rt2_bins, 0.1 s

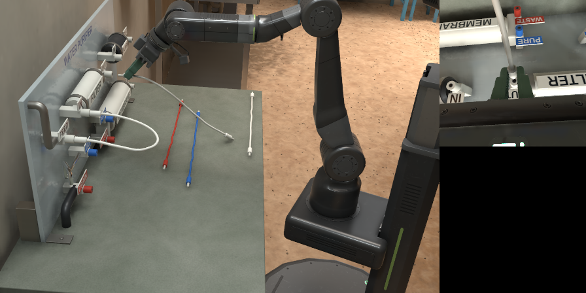R 660 194 263, 59 24 -77, -38 92 0, 12. Base. Camera -177 1373 890, 36 -78 -52, -90 -44 5

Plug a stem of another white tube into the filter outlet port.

0 132 129 127 128 128 128 255 128 128 128
